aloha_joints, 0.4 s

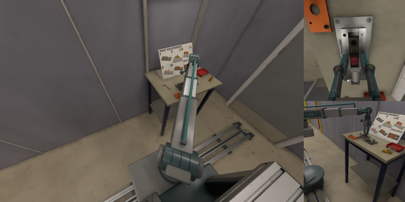R joints 43 96 145 145 0 -96 -134, 594 -510 919, 0 0 -100, 100 1 0, 29. Torso joints 573. Base. Camera 24 137 1558, 58 -27 -77, -43 -90 0
[0.752, 1.681, 0.145, 0.145, -0.003, -1.681, -2.332, 0.30, 0.573, 0.000, 0.000, 0.000]

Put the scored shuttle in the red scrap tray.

[0.752, 1.676, 0.145, 0.145, -0.003, -1.675, -2.332, 0.09, 0.573, 0.000, 0.000, 0.000]
